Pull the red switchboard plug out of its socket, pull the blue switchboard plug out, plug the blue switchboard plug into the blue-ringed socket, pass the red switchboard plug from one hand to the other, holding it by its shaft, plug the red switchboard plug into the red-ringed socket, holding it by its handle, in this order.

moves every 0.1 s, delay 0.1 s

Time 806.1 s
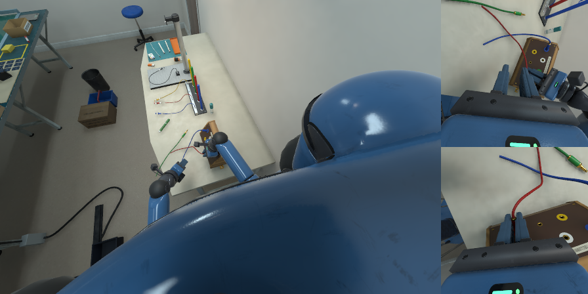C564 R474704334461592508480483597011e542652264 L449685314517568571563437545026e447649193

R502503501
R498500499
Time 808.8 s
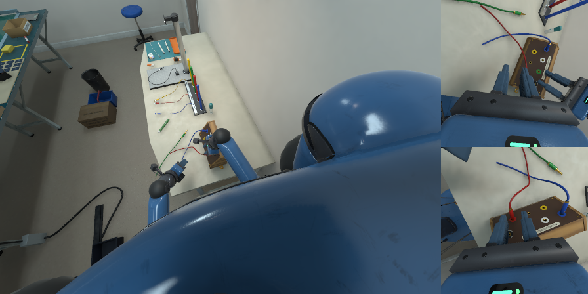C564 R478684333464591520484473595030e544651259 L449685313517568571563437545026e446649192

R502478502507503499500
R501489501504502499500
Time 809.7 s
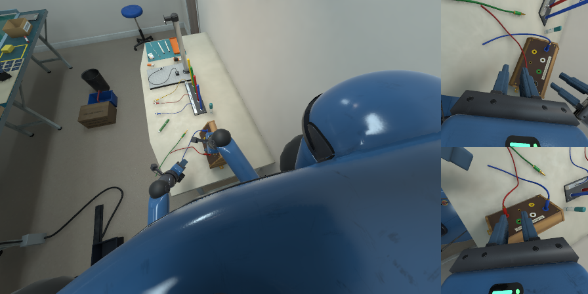C564 R478676334466589530487464592030e546651258 L449685313517568571563437545026e446649192

hold
hold
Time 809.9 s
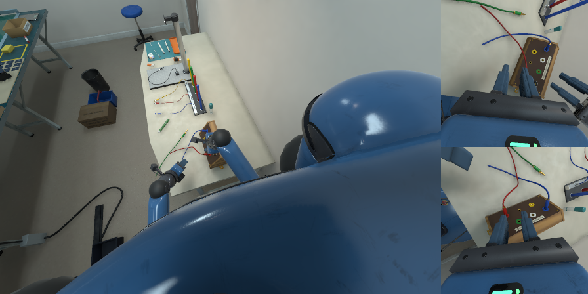C564 R478676334466589530487464592030e546651258 L449685313517568571563437545026e447649192

hold
hold
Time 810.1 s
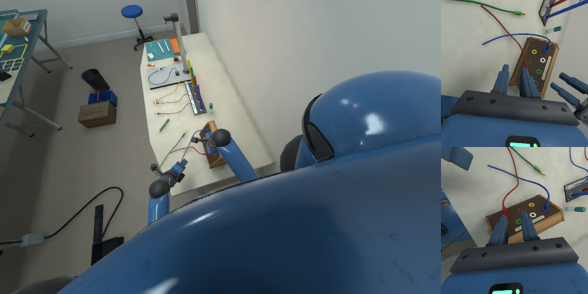C564 R478676334466589530487464592030e546651258 L449685313517568571563437545026e446649192

hold
hold
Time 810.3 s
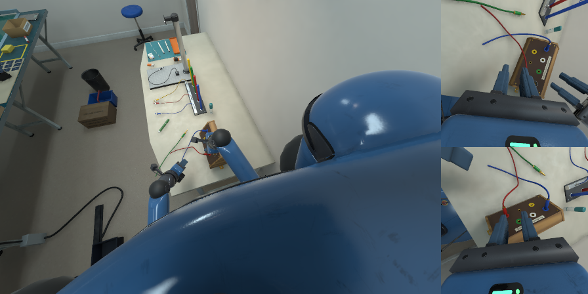C564 R478676334466589530487464592030e546651258 L449685313517568571563437545026e446649192

done
